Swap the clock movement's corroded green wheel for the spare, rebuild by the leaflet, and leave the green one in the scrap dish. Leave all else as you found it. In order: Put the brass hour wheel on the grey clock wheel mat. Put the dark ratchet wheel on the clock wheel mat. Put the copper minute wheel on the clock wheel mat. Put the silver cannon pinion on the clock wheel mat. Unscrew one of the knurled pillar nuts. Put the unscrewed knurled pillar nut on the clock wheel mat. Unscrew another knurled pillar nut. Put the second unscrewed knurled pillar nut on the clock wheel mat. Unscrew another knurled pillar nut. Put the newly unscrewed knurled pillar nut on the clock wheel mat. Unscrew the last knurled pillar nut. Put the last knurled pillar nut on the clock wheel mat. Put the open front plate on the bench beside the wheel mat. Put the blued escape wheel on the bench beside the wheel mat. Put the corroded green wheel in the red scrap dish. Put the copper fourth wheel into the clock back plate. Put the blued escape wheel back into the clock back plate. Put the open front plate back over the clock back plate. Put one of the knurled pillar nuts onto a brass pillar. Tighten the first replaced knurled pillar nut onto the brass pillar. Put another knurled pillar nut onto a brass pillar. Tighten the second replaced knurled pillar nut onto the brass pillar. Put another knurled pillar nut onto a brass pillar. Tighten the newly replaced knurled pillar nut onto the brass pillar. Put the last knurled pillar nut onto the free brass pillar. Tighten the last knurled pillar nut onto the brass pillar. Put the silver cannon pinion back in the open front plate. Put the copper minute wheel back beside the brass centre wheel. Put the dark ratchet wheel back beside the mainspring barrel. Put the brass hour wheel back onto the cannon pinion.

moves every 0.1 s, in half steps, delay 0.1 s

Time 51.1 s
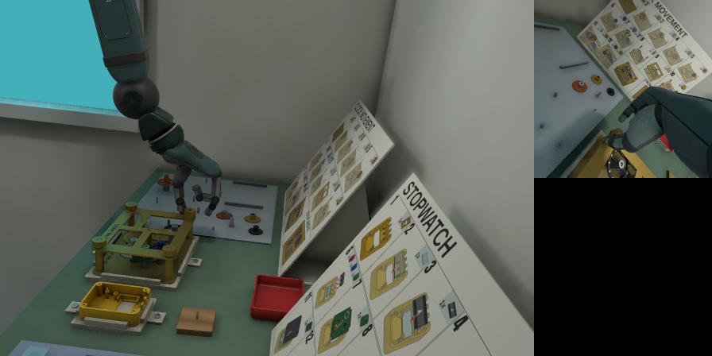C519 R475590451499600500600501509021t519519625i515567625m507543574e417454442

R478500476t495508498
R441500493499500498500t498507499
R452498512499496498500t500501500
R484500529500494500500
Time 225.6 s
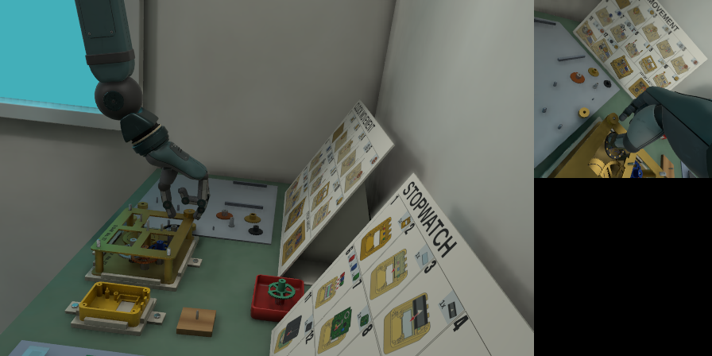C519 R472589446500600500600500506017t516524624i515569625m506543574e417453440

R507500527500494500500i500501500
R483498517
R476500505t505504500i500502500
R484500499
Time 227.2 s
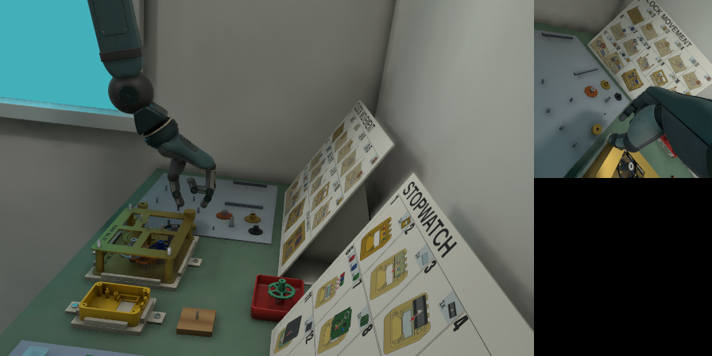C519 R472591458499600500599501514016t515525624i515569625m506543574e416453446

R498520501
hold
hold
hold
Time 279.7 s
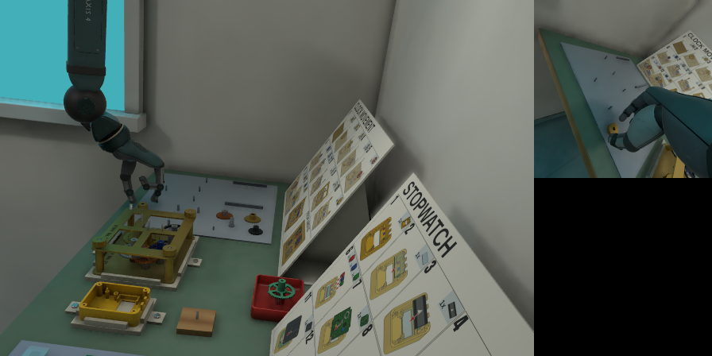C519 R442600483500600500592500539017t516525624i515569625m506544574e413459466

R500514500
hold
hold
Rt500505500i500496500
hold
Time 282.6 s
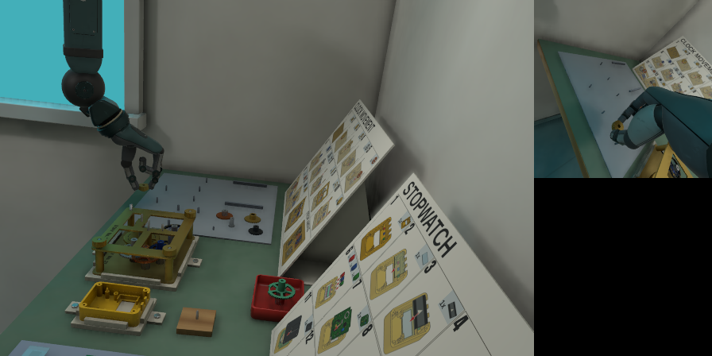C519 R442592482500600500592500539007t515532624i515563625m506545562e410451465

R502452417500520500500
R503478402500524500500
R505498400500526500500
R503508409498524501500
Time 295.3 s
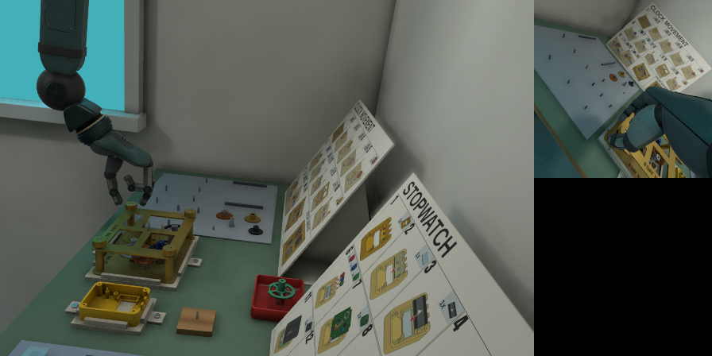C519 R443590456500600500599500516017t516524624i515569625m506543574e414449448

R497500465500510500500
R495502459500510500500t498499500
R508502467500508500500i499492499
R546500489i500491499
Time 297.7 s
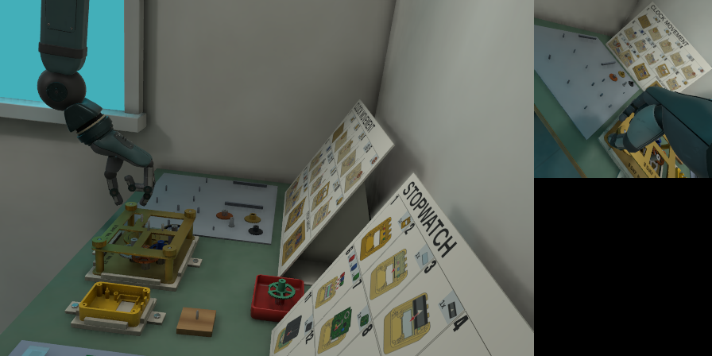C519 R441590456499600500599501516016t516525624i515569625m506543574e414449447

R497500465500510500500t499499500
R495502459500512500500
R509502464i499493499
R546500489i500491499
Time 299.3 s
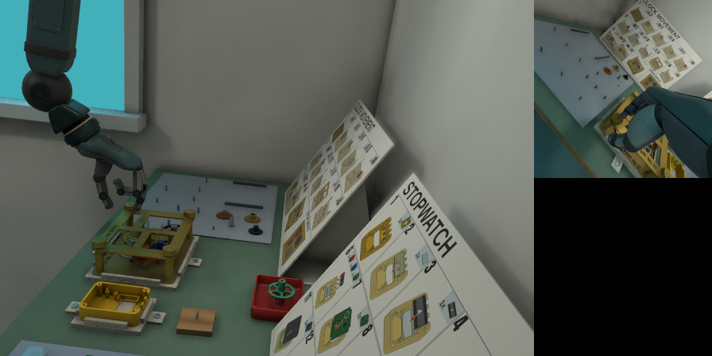C519 R440590449500600500600500510019t516525624i515575626m506543574e415449443

R557500513498498501500
R527500527498494501500i500499500
R505498534500492500500i500502500
R505498538502490499500
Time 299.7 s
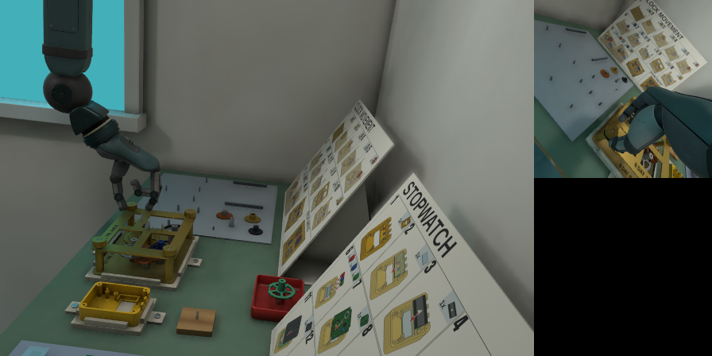C519 R447590452499600500599501512020t511520624i515567625m506543574e415449444

R489500530t506507500
R453500507500496500500t505509499
R445500485500500500500t502505499
R475500472502506499500t499500500
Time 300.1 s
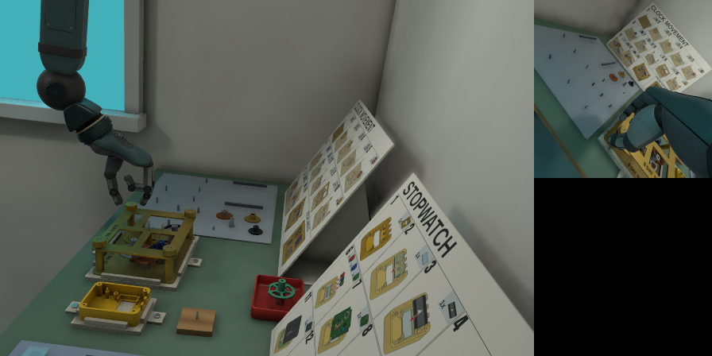C519 R441590456500600500599500517016t517525624i515569625m506543574e414449448

R495502466500510500500
R494502460501512502500i499495500
R508500467i499492499
R547500490i501490499
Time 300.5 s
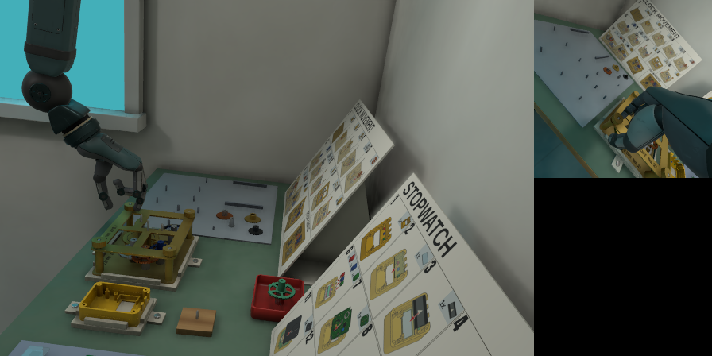C519 R440590449500600501600500509020t515524624i514575626m506543574e415449443

R558500512500498500500
R526500526500494500500i501500500
R492498523500492500500i500502500
R477498509t504504500
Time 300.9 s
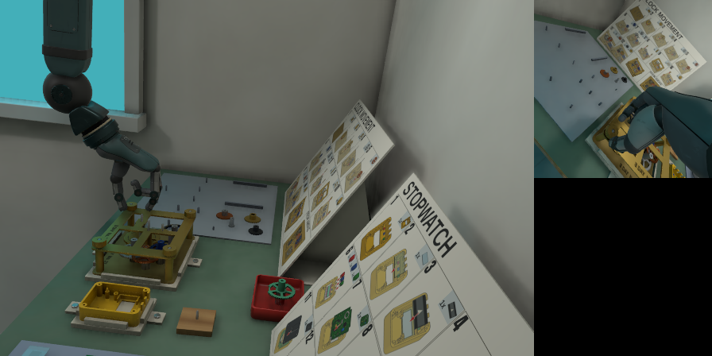C519 R447590452500600500599500512020t511521625i516568625m506543574e415449444

R478500501t504505500
Rt501502500
hold
Rt500499500
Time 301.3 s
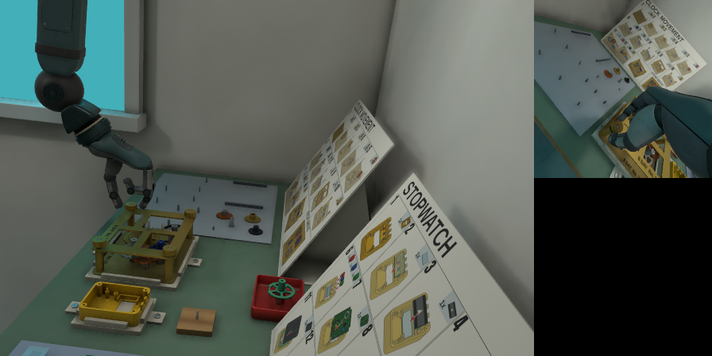C519 R444590452500600500599500513016t515525625i516569625m506543574e414449445

R498500501500500500500
R500492500
R500480500
R512468503t500505500i500496500
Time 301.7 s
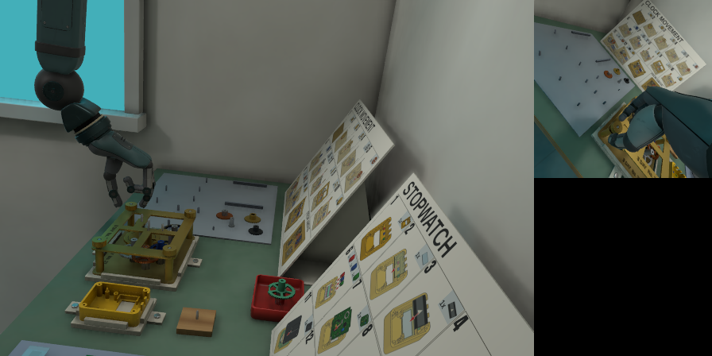C519 R444588452500600500599500513017t515524625i516569625m506543574e414448445

R538460512499498498500
R568466520500498497500t500505500
R590482526500498497500t500504500i500496500
R603492530500496497500t500502499i500498499
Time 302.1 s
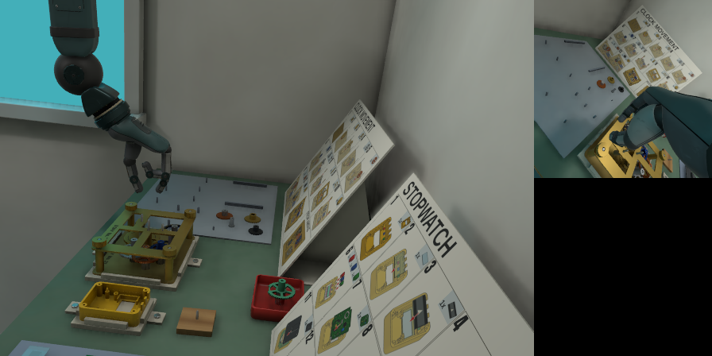C519 R454581456501600500599499514010t515529625i516566625m506543574e410442445

R607498532500496497500t500506498i500494498m500500498
R607502532500496497500t500501500i500499500m500500501
R605508530501498494500t500504499i500497500m500500499
R596522527501498494500t500505499i500496499m500500497
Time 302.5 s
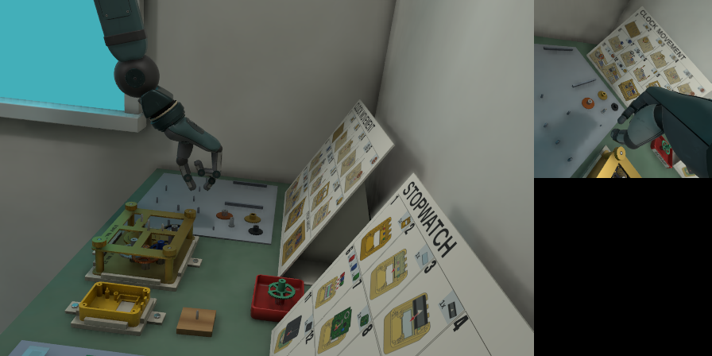C519 R478581463503600500599497517005t516533624i516562625m506543574e413447448

R578544523
R551552515t500498501i500502501m500500502
R522546506500500497500t500500501i500500501m500500501
R504530499t500502500i500497500m500500497
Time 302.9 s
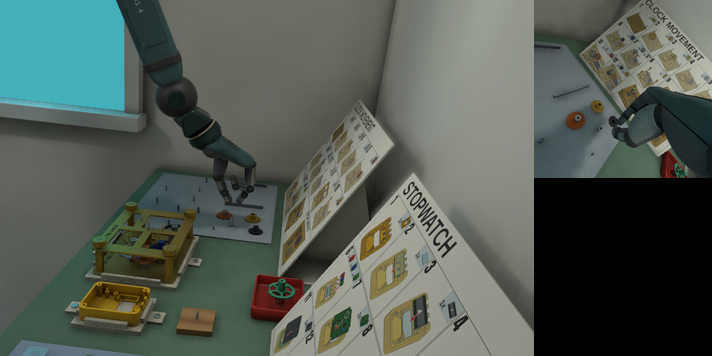C519 R492590467504600501598496518001t516536623i516560624m506543572e419461450

R499514498t499496501i499502501m500500501
hold
Rm500500502
Rt500497500m500500502
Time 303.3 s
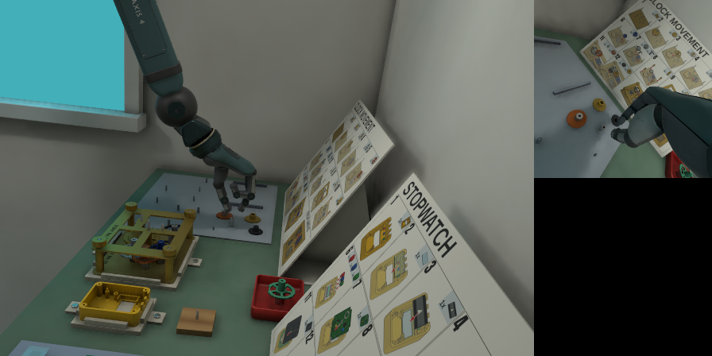C519 R492593467505600501598495518005t515533624i515562626m506543573e420465450

hold
hold
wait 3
R499508508500498500500
R497516517500496500500
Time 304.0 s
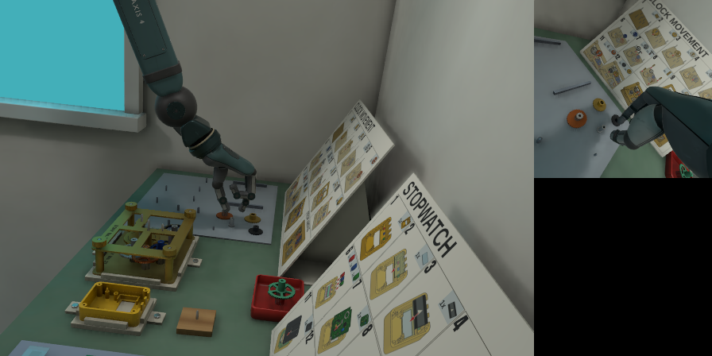C519 R492593467505600501598495518007t515531624i515562626m507543574e420465450

R496526518
R498530514500498500500
R499530508
R500524503
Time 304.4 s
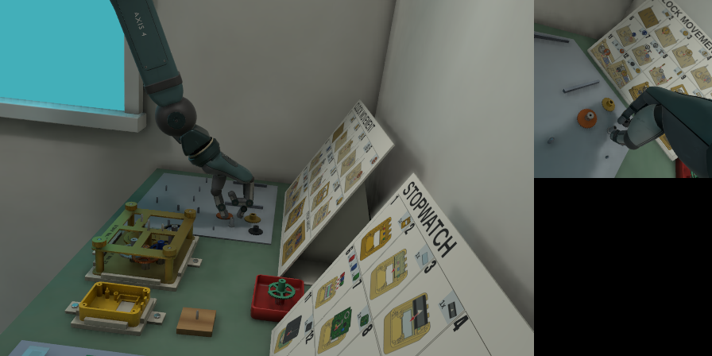C519 R492599470505600501598495520007t515531624i515562626m507543574e421469452

R500514500
R500504500
hold
Rt500505500i501494500
hold
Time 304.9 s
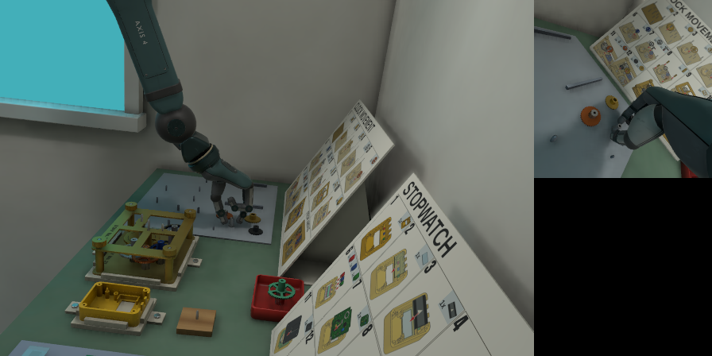C519 R492602471505600501598495520007t515531624i515562626m507543574e422472452

Ri501493500
Rt500504500i501493500
Rt500504500i501494499
Rt500501500i500496499
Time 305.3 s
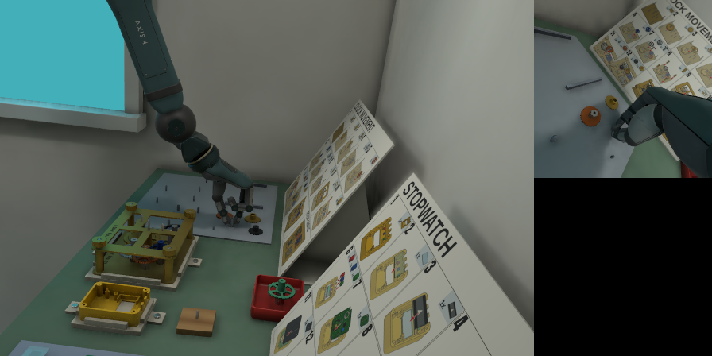C519 R492602471505600501598495520000t515536624i516556627m507543574e422472452

Rt501505498i501493497m500500498
Rt501508497i501492497m500500497
Rm500500497
Rt501510497i501492497m500500497
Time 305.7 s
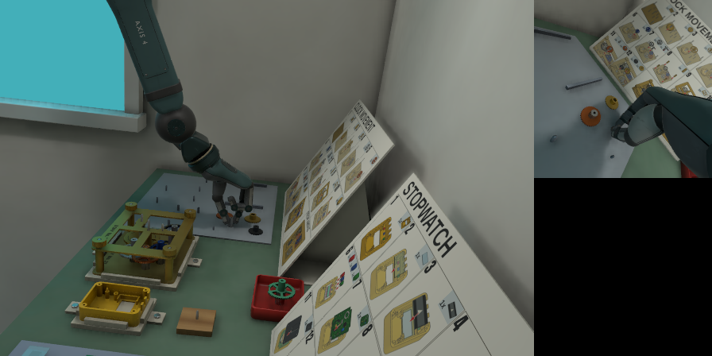C519 R492602471505600501598495520000t515536624i516554626m507543572e422472452

Rm500500497
Rt501509498m500500497
R500498500
R500488500t501508498m500500497
R500478500
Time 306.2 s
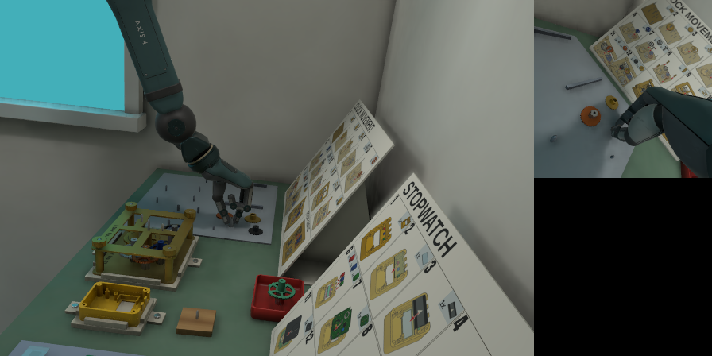C519 R492602471505600501598495520000t515536624i516554626m507543569e422472452

R500482500
Rm500500497
hold
hold
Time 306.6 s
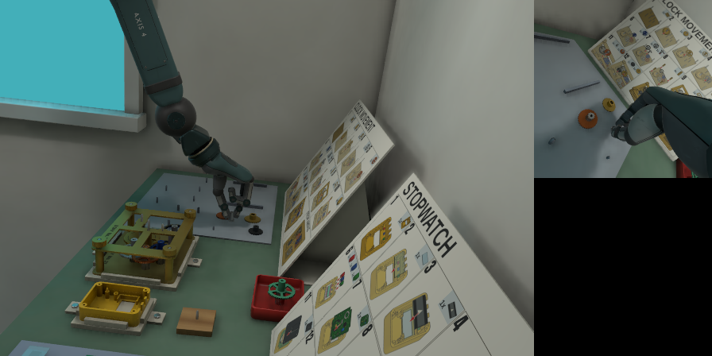C519 R492598471505600501598495520000t515536625i516554626m507543566e421470452

Rm500501498
hold
hold
R500494500
R500484500
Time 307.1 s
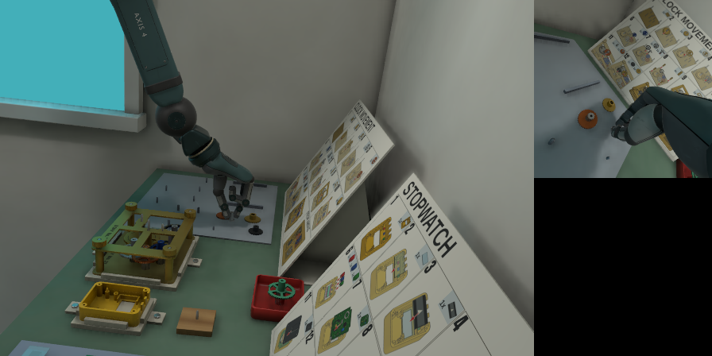C519 R492598471505600501598495520000t515536625i516554626m507545563e421470452

R499464498
R493446493
R478436476500504500500
R460436458500506500500
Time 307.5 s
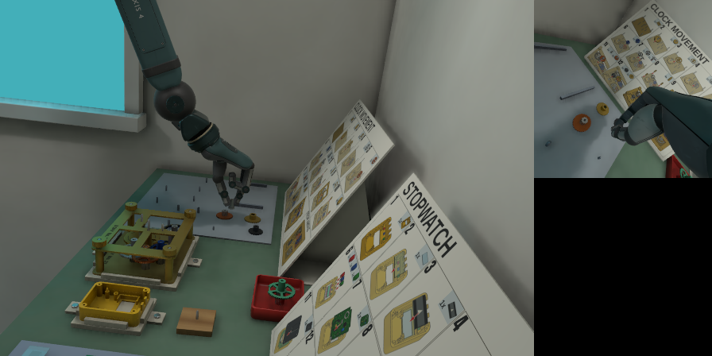C519 R490589469505600501598495520000t515536625i516554626m507545563e419463451

R446452443500510500500
R436470432500512500500
R431486429500512503500
R432494426500514503500
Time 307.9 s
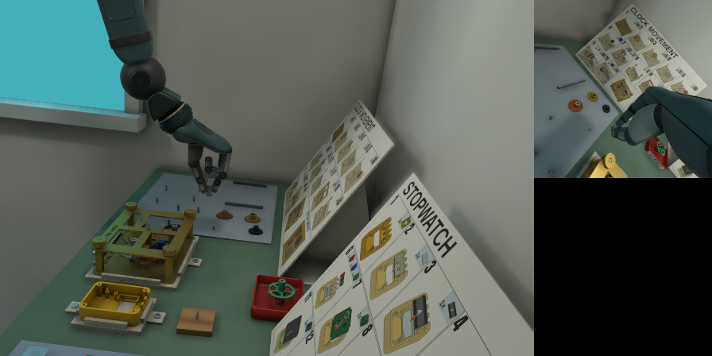C519 R478580456506600501599494512000t515536625i516554626m507545563e414449445

R432500426500514500500
R432502426500514500500
R438502431498514501500
R447504440498514501500
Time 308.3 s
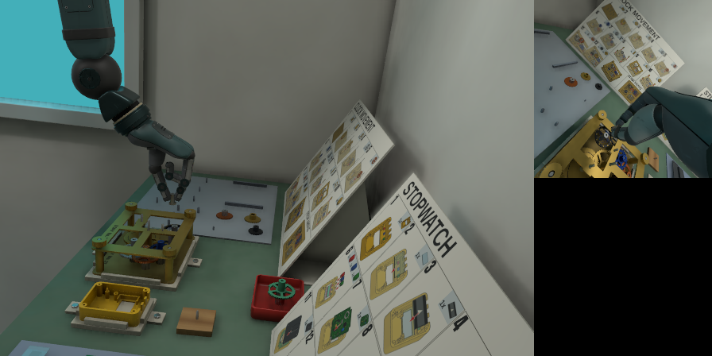C519 R464580441506600500600494501000t515536625i516554626m507545563e412443437

R462510458500510500500
R480516475500506500500
R492512489
hold
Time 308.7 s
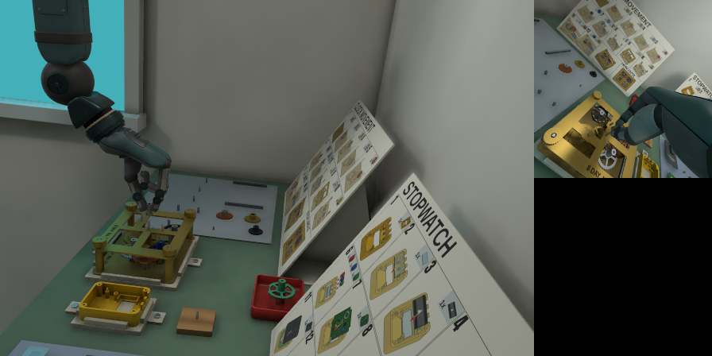C519 R457582433506600500600494495000t515536625i516554626m507545563e412444432

hold
hold
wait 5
R502502499
R502506499t501509497i501492498m500501500
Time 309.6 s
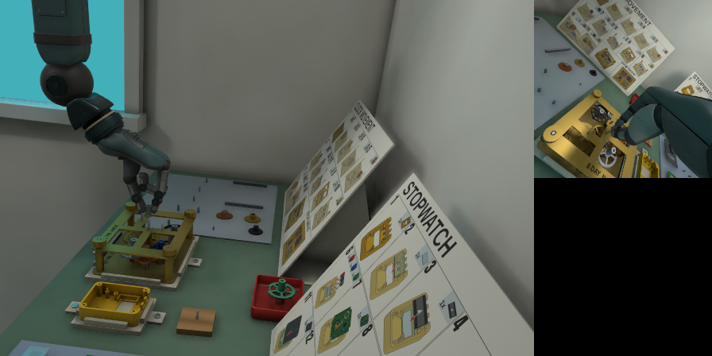C519 R456582433506600500600494495000t515536625i516554626m507545563e412444431

R502508499
R502508499
R500510500
R500510500
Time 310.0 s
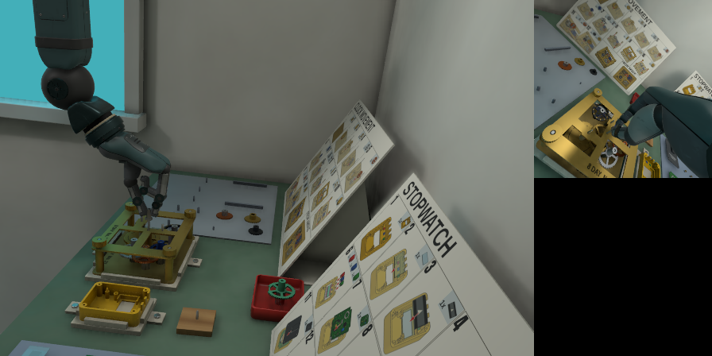C519 R457583433506600500600494495000t515537624i516555626m507545563e413445431

R500510500
R500510500
R500510500
R500510500
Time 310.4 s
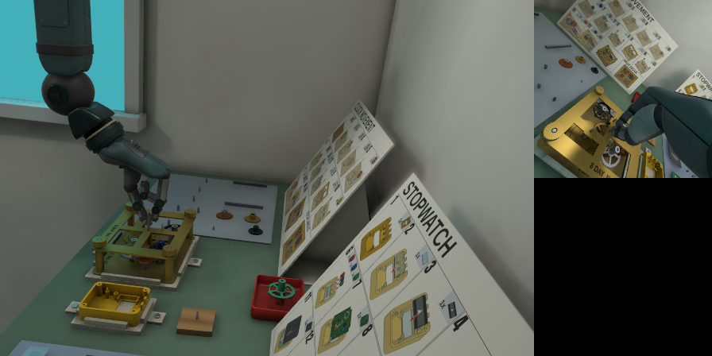C519 R457586433506600500600494495000t515537624i516555626m507545563e414448431

R500510500
R500510500
R500508500t501504499i501495499
Rt500501500i500501500
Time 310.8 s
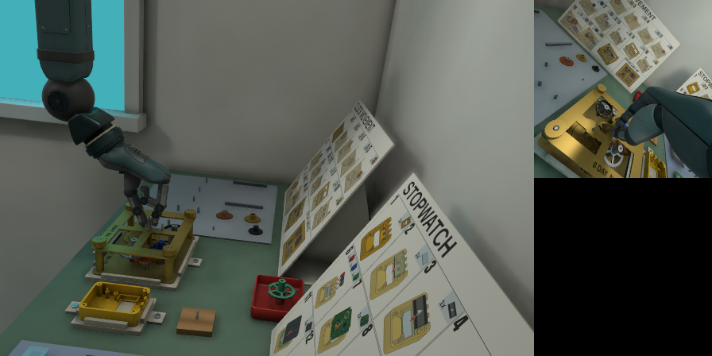C519 R457588433506600500600494495000t515537624i516555626m507545563e415450431

Rt500498500i500502500
Rt500496500i499504500
Rt500493499i498511499m500499503
Rt500493499i498512498m500499506
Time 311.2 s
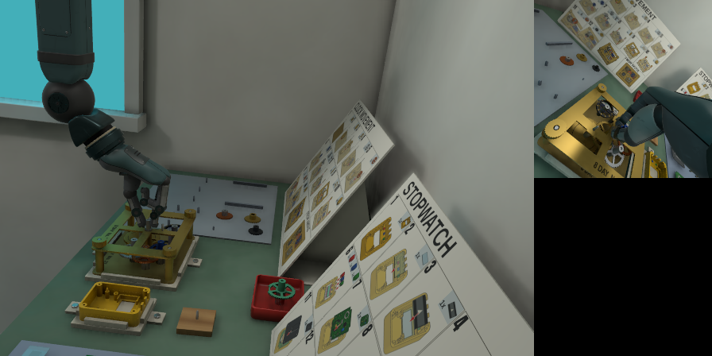C519 R457589433506600500600494495001t515534625i516555626m507545563e416450431

Rt500498500i499508498m500499504
Ri500503499m500498505
Rt501503501m500499504
Ri500501501m500499504
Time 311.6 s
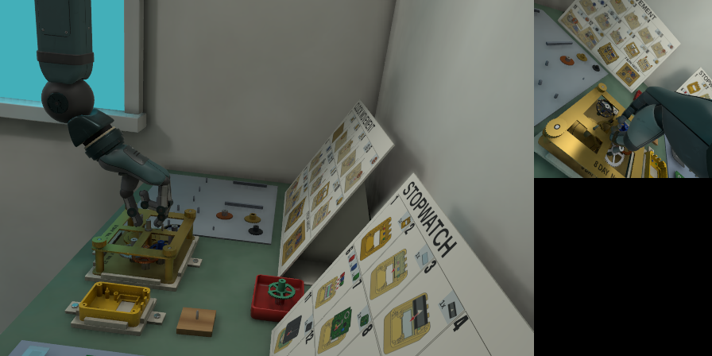C519 R457589433506600500600494495009t515529624i515563624m507544568e416450431

Rt500501500
Rm499500502
Rm499500502
R501494502
R501482502m500501502
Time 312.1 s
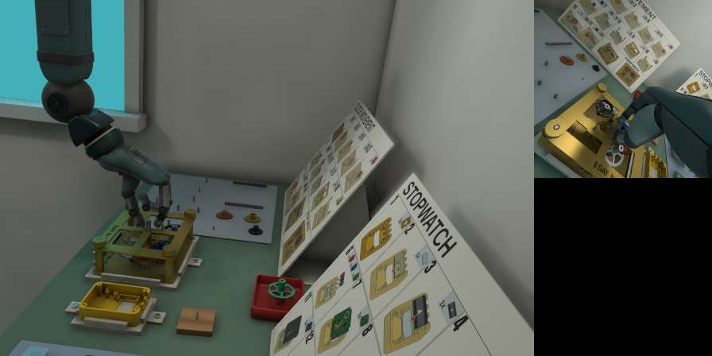C519 R457588433506600500600494495006t515531624i516562625m506543573e416450431

R507470510503500500500i499502501m500501501
R519462526506502501500i499500500
R534470547510502500500i500499500
R548486567514504499500
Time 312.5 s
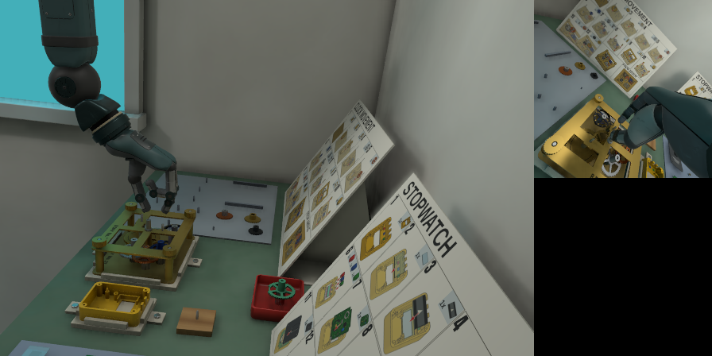C519 R460582437505600503600495494008t515531624i515564626m506543574e413445433

R555496576517506500500
R555500579519506499500
R556500581519506499500
R556500581518506502500
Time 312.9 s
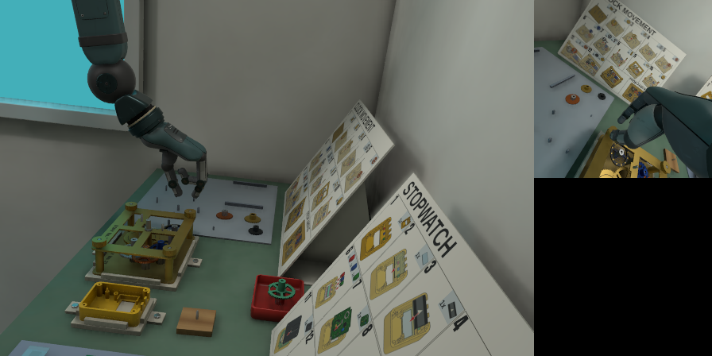C519 R471581454506599516599496489007t515531624i515563626m506543574e413446441

R556504581518508502500
R553514577520508500500
R545530566517508500500
R532550548512506499500
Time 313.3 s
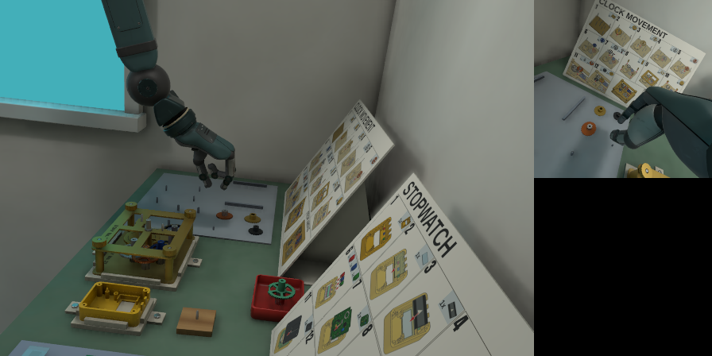C519 R483583471506596529599499483007t515531624i515563626m506543574e416452449

R519552526507502500500
R507542510
R498524501
R497510500
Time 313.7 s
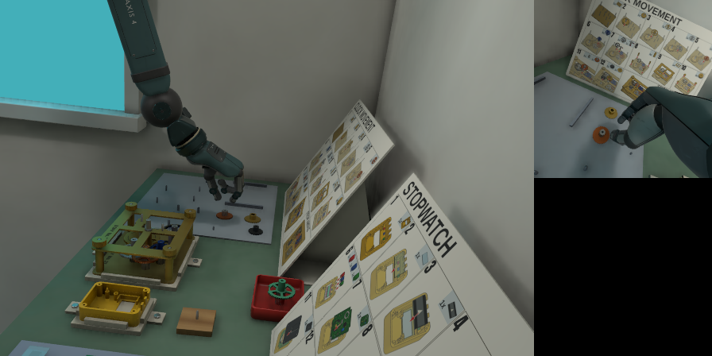C519 R487592476506594533598500481007t515531624i515563626m506543574e419463453

hold
R502500499500500500500
hold
R499500498
